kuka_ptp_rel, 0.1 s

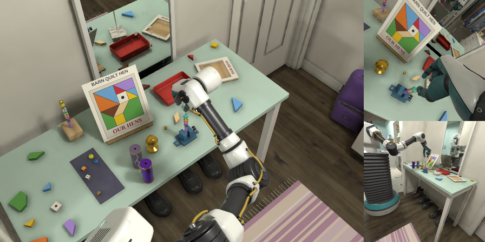R joints 33 56 94 56 -84 1, 519 -509 1003, 0 0 -100, 100 4 0, 12, tips 15 28 124, 15 66 125, 6 44 74, -10 40 66, -22 40 59. Torso joints 316. Base. Camera -173 28 2019, 49 -38 -78, -63 -78 -2

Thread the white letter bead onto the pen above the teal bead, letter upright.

PTP_REL {A1 1.40, A2 -3.99, A3 0.53, A4 -2.91, A5 -1.99, A6 -0.91}
GRIP(12.1)
